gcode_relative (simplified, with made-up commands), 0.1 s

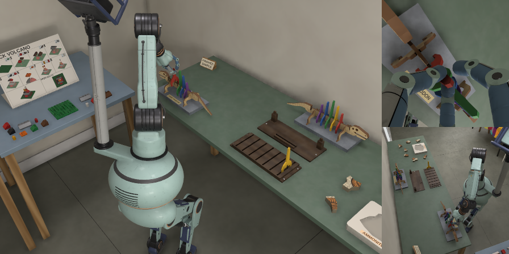R 462 151 135, 42 -23 -88, 0 -97 25, 9, tips 0 -7 146, 17 10 147, -8 9 145. Base. Camera -1156 -811 1282, 68 37 -64, 44 -90 -5

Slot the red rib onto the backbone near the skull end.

G91 G1 X0.0 Y0.1 Z-1.1 A0.0 B0.0 C0.0 S0.0
